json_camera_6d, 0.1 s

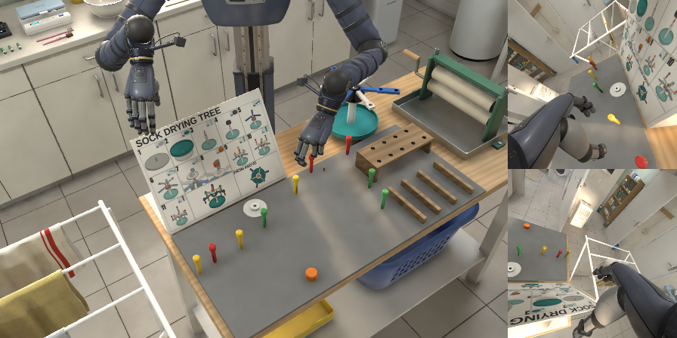R -266 -142 1278, 5 71 71, -2 71 -71, 96, tips 15 -12 123, 21 106 124, 4 106 125, -13 107 122, -28 104 102. L 160 -44 1392, 4 70 71, 60 -59 54, 61, tips 15 -9 124, 24 -84 125, 7 -85 125, -10 -40 66, -21 -39 59. Base. Camera 1984, -5 -71 -71
{"right": {"position": [-0.266, -0.142, 1.278], "rotation": [0.999, -0.024, -0.046, -0.016, 0.709, -0.706], "gripper": 0.096, "thumb": [0.015, -0.012, 0.123], "index": [0.021, 0.106, 0.124], "middle": [0.004, 0.106, 0.125], "ring": [-0.013, 0.107, 0.122], "little": [-0.028, 0.104, 0.102]}, "left": {"position": [0.160, -0.044, 1.392], "rotation": [-0.801, -0.402, 0.443, 0.596, -0.592, 0.542], "gripper": 0.061, "thumb": [0.015, -0.009, 0.124], "index": [0.024, -0.084, 0.125], "middle": [0.007, -0.085, 0.125], "ring": [-0.010, -0.040, 0.066], "little": [-0.021, -0.039, 0.059]}, "base": [0.000, 0.000, 0.000]}

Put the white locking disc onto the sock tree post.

{"right": {"position": [-0.266, -0.142, 1.278], "rotation": [0.999, -0.025, -0.047, -0.015, 0.708, -0.706], "gripper": 0.096, "thumb": [0.015, -0.012, 0.123], "index": [0.021, 0.106, 0.124], "middle": [0.004, 0.106, 0.125], "ring": [-0.013, 0.107, 0.122], "little": [-0.028, 0.104, 0.102]}, "left": {"position": [0.106, -0.008, 1.391], "rotation": [-0.868, -0.324, 0.377, 0.495, -0.631, 0.598], "gripper": 0.060, "thumb": [0.015, -0.009, 0.124], "index": [0.024, -0.085, 0.125], "middle": [0.007, -0.085, 0.125], "ring": [-0.010, -0.040, 0.065], "little": [-0.022, -0.040, 0.060]}, "base": [0.000, 0.000, 0.000]}
